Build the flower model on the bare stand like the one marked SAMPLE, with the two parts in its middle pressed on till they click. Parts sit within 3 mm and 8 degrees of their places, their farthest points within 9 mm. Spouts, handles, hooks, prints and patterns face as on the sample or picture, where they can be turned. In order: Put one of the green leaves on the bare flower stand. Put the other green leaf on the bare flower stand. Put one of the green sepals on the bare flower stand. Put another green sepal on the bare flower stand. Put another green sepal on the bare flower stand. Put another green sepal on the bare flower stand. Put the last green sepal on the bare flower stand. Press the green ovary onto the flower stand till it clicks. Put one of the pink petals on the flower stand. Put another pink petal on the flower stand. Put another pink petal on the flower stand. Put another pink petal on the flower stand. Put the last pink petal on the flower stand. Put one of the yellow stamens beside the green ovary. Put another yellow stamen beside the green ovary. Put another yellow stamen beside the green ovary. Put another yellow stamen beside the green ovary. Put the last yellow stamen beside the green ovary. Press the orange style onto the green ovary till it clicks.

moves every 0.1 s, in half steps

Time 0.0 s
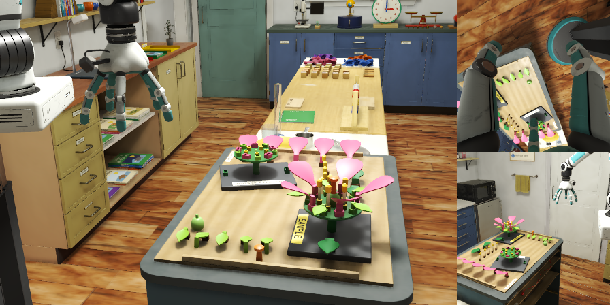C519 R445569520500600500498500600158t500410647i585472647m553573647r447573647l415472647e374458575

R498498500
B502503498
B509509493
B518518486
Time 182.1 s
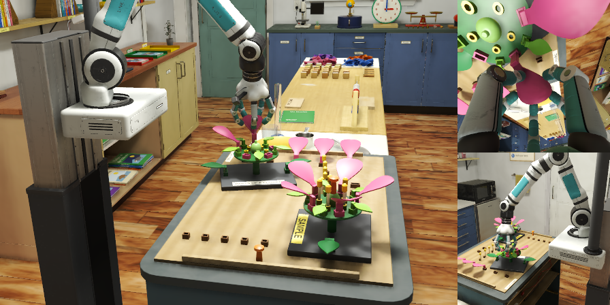C519 R516613660500595530495470595058t500464646i536488646m522530646r478530646l464488646e444481633

hold
R498506498
R498512498
R498512498
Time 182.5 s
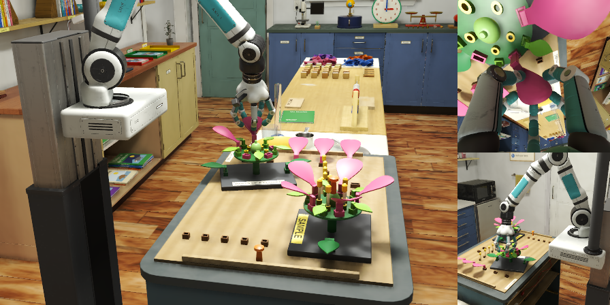C519 R516615660500595530495470595058t500464646i536488646m522530646r478530646l464488646e445482633

R498510498
hold
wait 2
R498500498t500499500i499500500m499499499r501499499
R498502498t500496500i503499500m501502500r499502500l497499500
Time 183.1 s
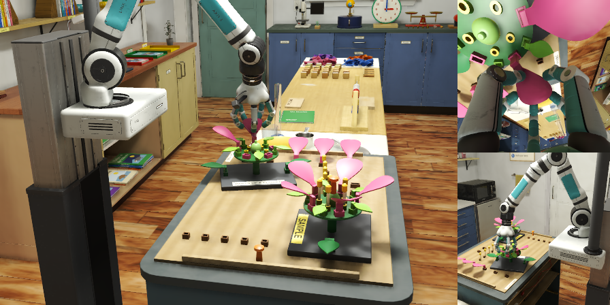C519 R516616660500595530495470595059t500464646i536488646m522530646r478531646l464488646e446482633

Rt500492500i506498500m504505500r496505500l494498500
R498498496t500492500i507498500m504506500r496506500l493498500
R497484494m504505500r496505500
R497470492
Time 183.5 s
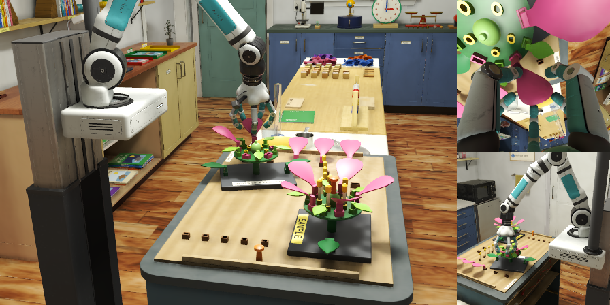C519 R516615659500595530495470595073t500455646i542486646m526536646r474536646l458486646e445482633

R503456494500498500500
R516452498498492498500
R553472508493472493500
R588500519491452487500
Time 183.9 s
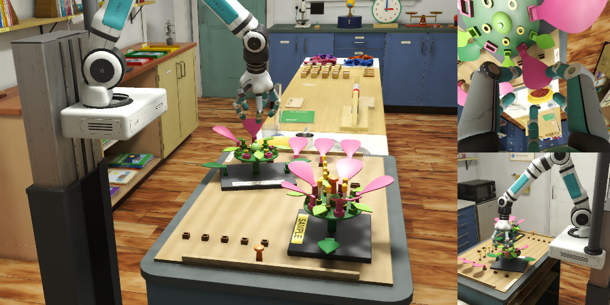C519 R521607659500596528485473595076t500455646i543486646m527537646r473537646l457486646e444481633

R609520525492442483500
R611528526494438479500
R601540527495436476500
R590552529497438476500
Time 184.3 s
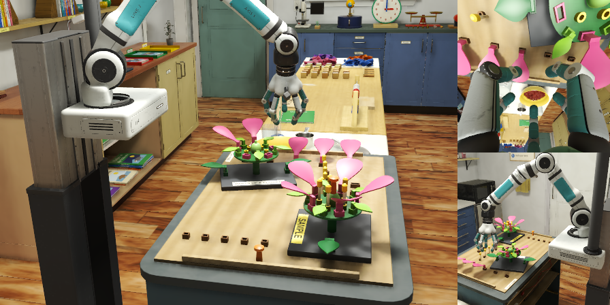C519 R545614666502597523441483579076t500455646i543486646m527537646r473537646l457486646e462492638

R559572528500446480500
R529584527500456482500
R508574521501470488500
R501552514501482492500
